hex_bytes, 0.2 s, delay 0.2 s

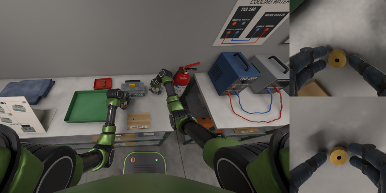R 101 790 555, 9 100 -1, 99 -9 -15, 33, tips 0 -25 145, 12 24 147, -12 25 147. L -160 790 419, -5 100 -7, 61 8 79, 32, tips 0 25 145, 12 -24 147, -12 -25 147. Base. Head 0 57. Camera 1660, 0 84 54, 100 0 0

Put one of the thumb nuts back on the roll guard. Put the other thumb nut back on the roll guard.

80380C800800800800D388008208008007DF8008007D980080080080080A80A7FFD178007E58008008217FF80082C800800800800800800
